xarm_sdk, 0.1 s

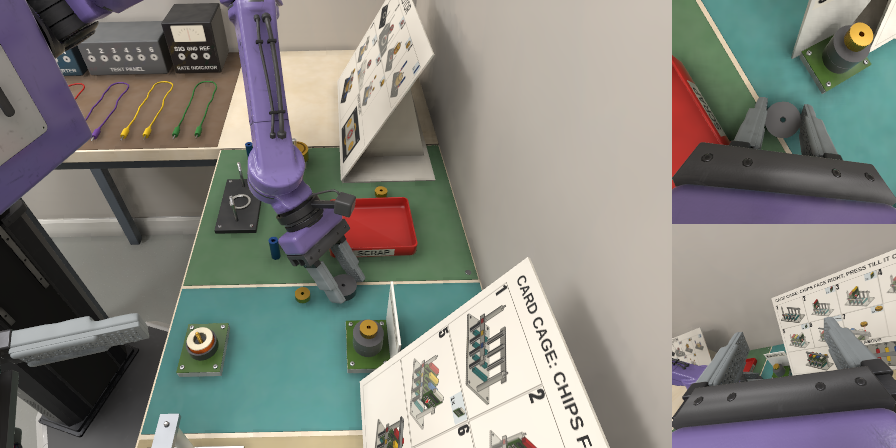R 522 -226 1109, 83 55 -8, 52 -81 -26, 94. L 568 105 821, 57 -23 -79, -38 -93 0, 41. Base. Camera 679 -286 1380, -21 66 -72, 96 29 -2
right.set_servo_cartesian([522.5, -225.7, 1109.2, -106.7, -74.4, -40.1])
right.set_gripper_position(850)
left.set_servo_cartesian([567.6, 105.4, 820.5, -179.9, -37.6, -22.1])
left.set_gripper_position(374)
base.move(0.0, 0.0, 0.0)

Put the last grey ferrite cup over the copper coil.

right.set_servo_cartesian([522.4, -225.6, 1109.3, -106.7, -74.4, -40.1])
left.set_servo_cartesian([567.1, 104.5, 829.4, -179.9, -37.7, -22.1])
left.set_gripper_position(293)
base.move(0.1, 0.0, 0.0)
